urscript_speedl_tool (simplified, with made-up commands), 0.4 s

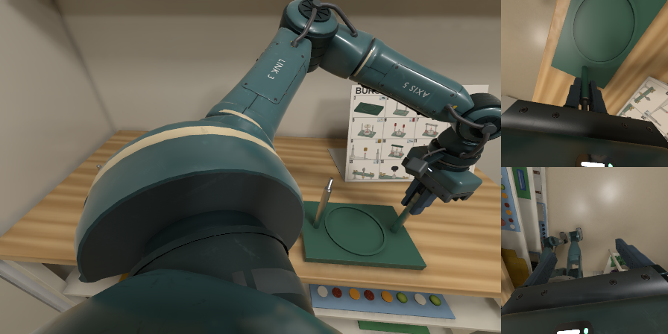R 350 219 -269, 0 100 0, 30 0 -95, 110. L 355 359 305, 0 100 0, -15 0 99, 15. Base. Head 72 39. Camera 482, 0 64 77, 100 0 0

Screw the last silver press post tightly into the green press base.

right: speedl(in_tool([0.000, 0.000, 0.000, 0.00, 0.00, 0.00]), a=5)
right: rq_move(0)
left: speedl(in_tool([0.000, 0.000, 0.000, 0.00, 0.00, -0.03]), a=5)
left: rq_move(185)
set_base([0.000, 0.000, 0.000])
set_head([0.00, 0.00])
